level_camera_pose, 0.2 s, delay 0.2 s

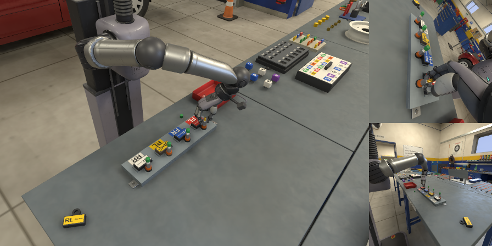R 103 620 692, 0 100 0, -100 0 -10, 7, tips 11 30 104, 20 51 105, 5 48 105, -9 36 47. Base. Camera 1524, 3 68 74, 100 -4 0
R526655423500600500400500490007t500500500i500500500m500500500r500500500 B500500500

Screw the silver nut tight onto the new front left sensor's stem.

R526655422500600500434500575000t502508498i500495499m500498499
